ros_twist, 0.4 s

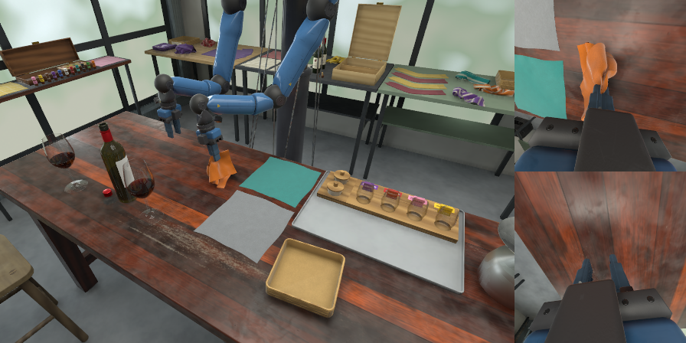R 517 -232 112, 0 0 -100, 100 9 0, 34. L 526 28 84, 0 23 -97, 2 -97 -23, 3. Base. Camera 1207 756 724, -64 -49 -59, -60 80 -1

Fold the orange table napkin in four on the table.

right_twist: {linear: {x: 0.000, y: 0.000, z: 0.000}, angular: {x: 0.00, y: 0.00, z: 0.00}}
right_gripper: {position: 0.034}
left_twist: {linear: {x: -0.017, y: -0.050, z: -0.056}, angular: {x: 0.18, y: -0.01, z: 0.00}}
left_gripper: {position: 0.000}
cmd_vel: {linear: {x: 0.000, y: 0.000}, angular: {z: 0.000}}
